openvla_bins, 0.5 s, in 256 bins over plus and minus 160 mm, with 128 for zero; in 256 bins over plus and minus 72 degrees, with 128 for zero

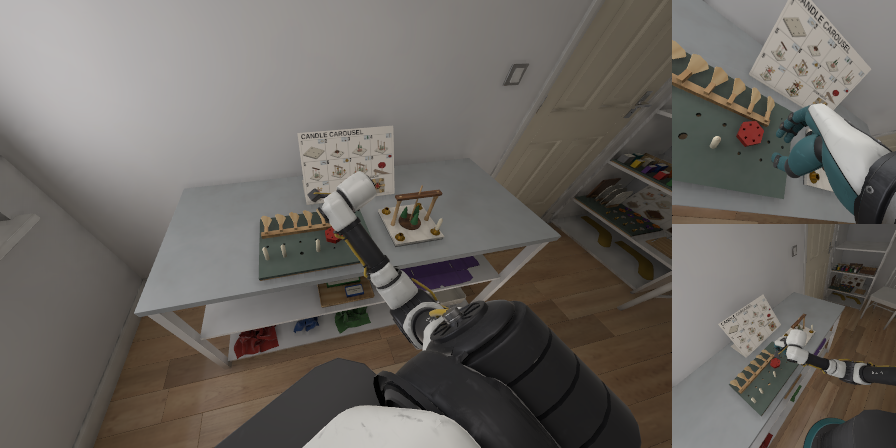R 28 -17 739, -1 69 73, -4 -73 69, 24, tips 16 27 124, 24 67 125, 6 67 125, -10 40 66, -21 39 59. Base. Head -36 45. Camera 683, 1 -69 -72

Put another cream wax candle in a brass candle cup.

62 165 147 128 101 100 65 128 128 128 128 128 128 128 128 128 128 128 128 128 128 128 128 128 128 128 128
